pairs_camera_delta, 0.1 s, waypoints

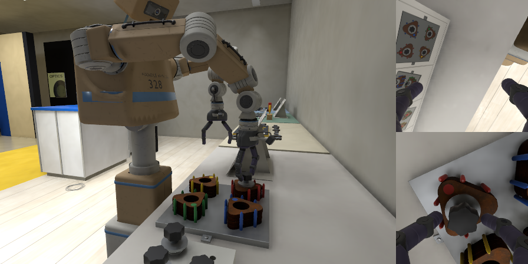R 159 137 731, 0 99 17, -68 12 -72, 49, tips 0 -33 146, 0 32 146. L 87 43 1035, 0 99 17, -99 2 -12, 102, tips 0 60 146, 0 -59 147. Base. Camera 352, 0 -99 -17

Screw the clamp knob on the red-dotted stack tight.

R: position x=+0 y=+0 z=+0 rotation rx=-0.2 ry=-40.2 rz=-6.8 grip=+1 thumb thumb_x=+0 thumb_y=-1 thumb_z=+0 index index_x=+0 index_y=+1 index_z=+0 | L: position x=+0 y=+0 z=-1 thumb thumb_x=+0 thumb_y=+0 thumb_z=+0 index index_x=+0 index_y=-1 index_z=+0 | base forward=+0 left=+0 turn_left=+0.0
